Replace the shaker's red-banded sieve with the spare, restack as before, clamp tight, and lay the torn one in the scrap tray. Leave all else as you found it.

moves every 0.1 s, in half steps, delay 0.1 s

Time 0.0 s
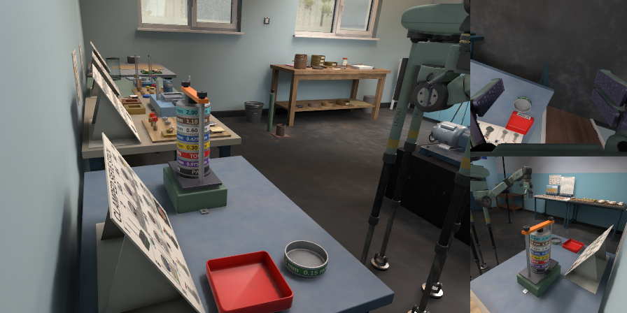C521 R633537441500600500571500430120e715502468

hold
Re498512492
Re494530481
Re492542473
Re492534479
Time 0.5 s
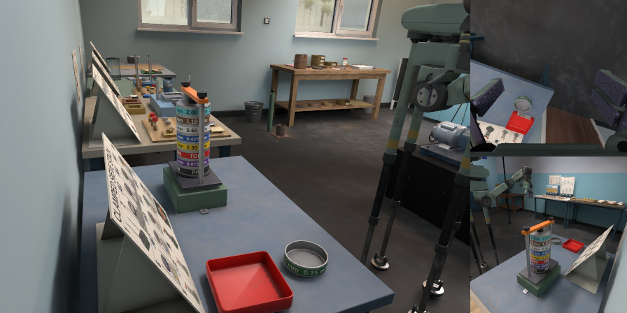C521 R633537441500600500571500430120e715505466

hold
hold
hold
hold
B501500499
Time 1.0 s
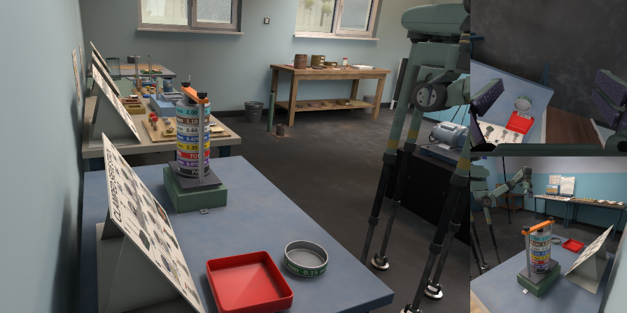C521 R633537441500600500571500430120e714510463

B508499490
B520497476
B533494460
B544491448
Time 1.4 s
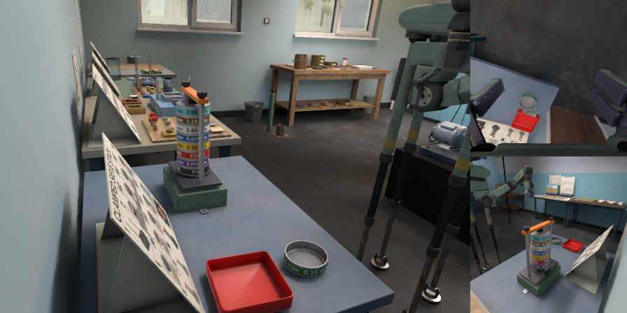C521 R622537442499600500568500426120e707510461

B552489438
B556489432
B555489433
B552489436
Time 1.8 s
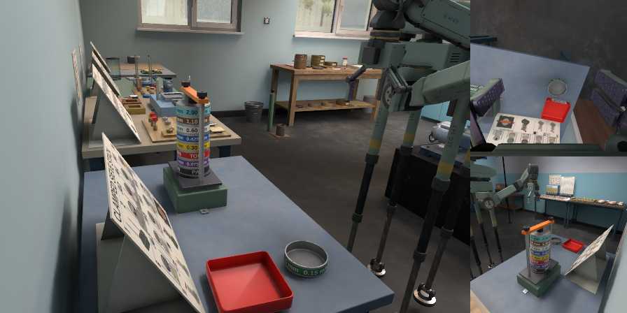C521 R574537452500600500551500414120e657509453

B545490445
B535493457
B523496471
B511498486
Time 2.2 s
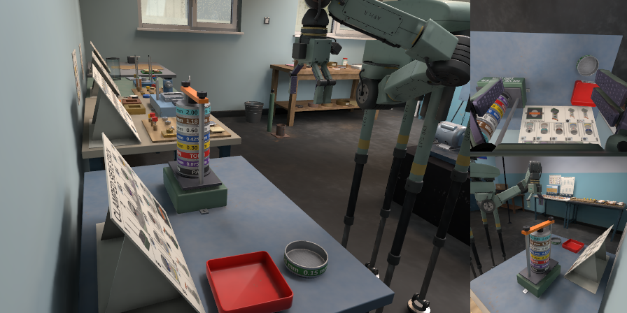C521 R545537463501600500539500408120e631509453

hold
hold
hold
hold
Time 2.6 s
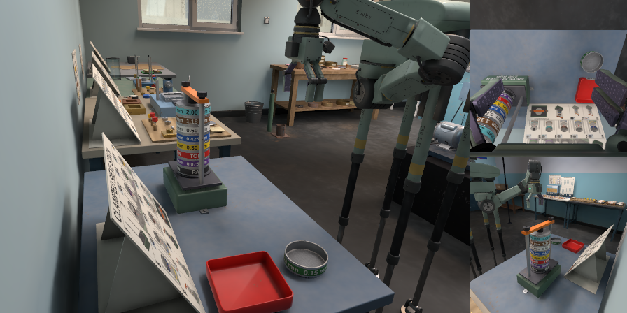C521 R544537465500600500538500408120e626509454

hold
hold
R477498507500504500475
R448496513500508500500
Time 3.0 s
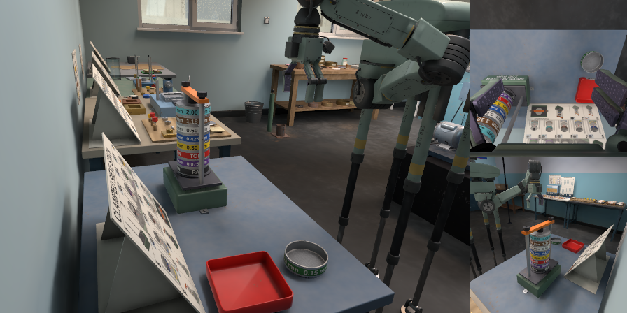C521 R543537465500600500538500407120e626509454

R419494522500510500500
R403494524500512500500
R395492527500514500500
R393492527498516501500
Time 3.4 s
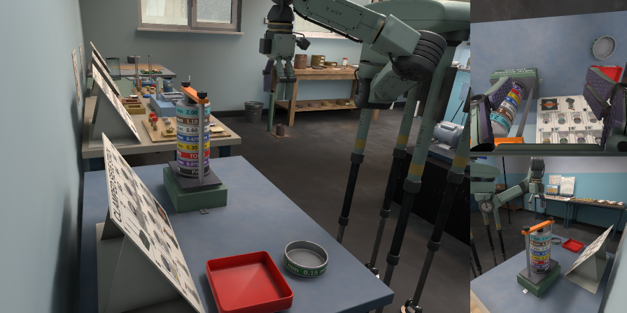C521 R525536469501600501530500405097e610508455

R394492529499514502500
R400492527499514502500
R417494522499512502500
R442496515499508502500
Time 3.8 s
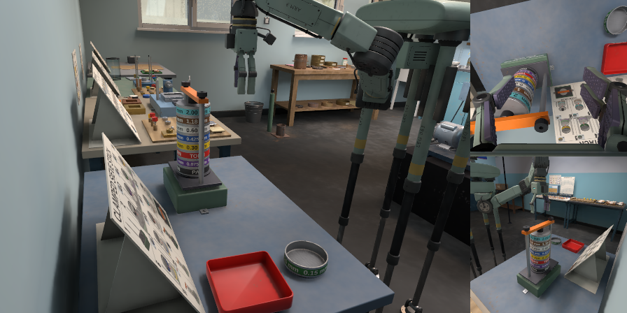C521 R503534475501600500520500402095e588506463

R471498507
hold
hold
hold
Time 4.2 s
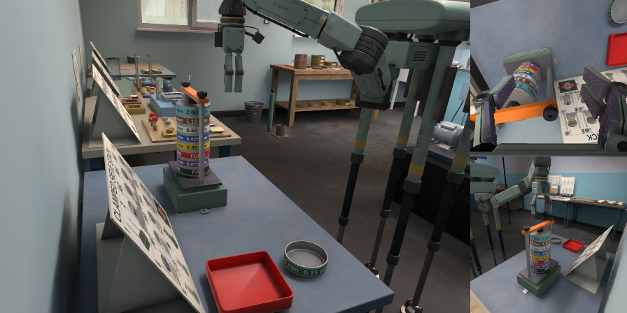C521 R498533477500600500517500402095e581506467

hold
R477498494500498500460
R453494489500496500460
R429494485500494500460
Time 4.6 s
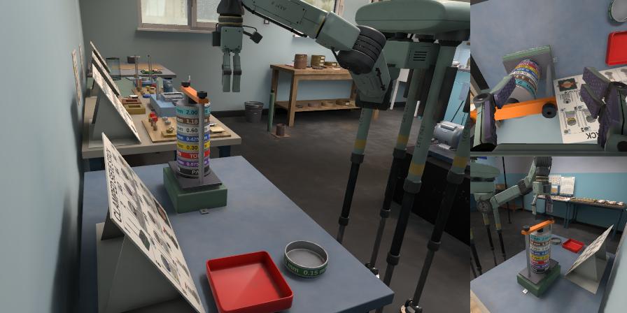C521 R495533476500600500518500402092e579506467

R420494482500494500460
R433500486498494501461
R456510492499494502500
R480518495499496502500
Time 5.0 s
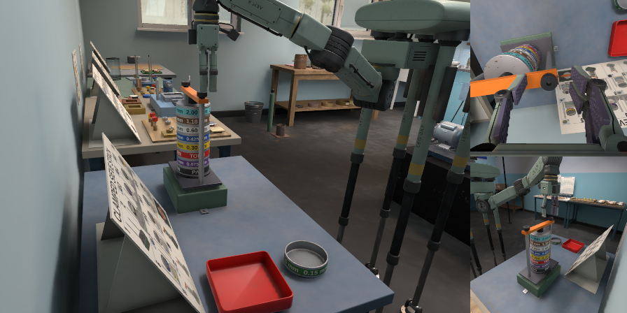C521 R480533473501600501523501403054e563507481

R493520496498498501464
R498514499
R500506500
hold
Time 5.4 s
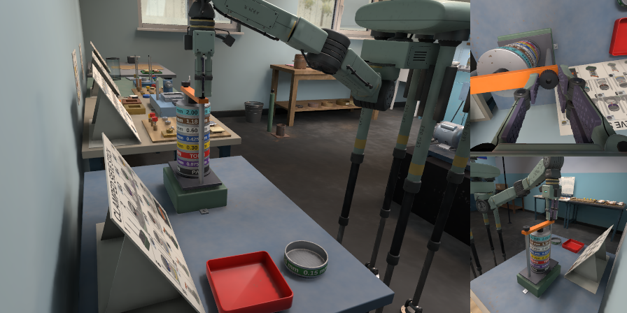C521 R479536473500600500524500403027e562508481

hold
R500500500500454500500
R500500500500406500500
R500500500500388500490
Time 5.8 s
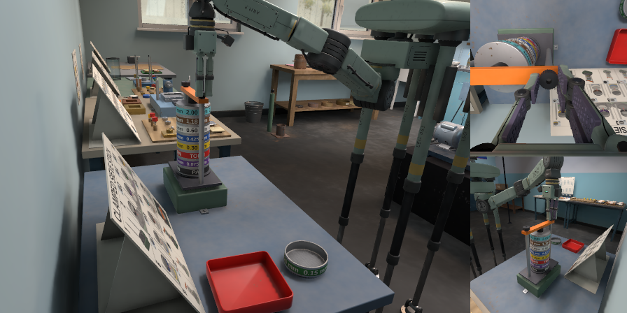C521 R479536473500600500555500416026e563508480

R502500499500388500500
R502500499500388500500
R502500499500386500507
R500502500500388500500
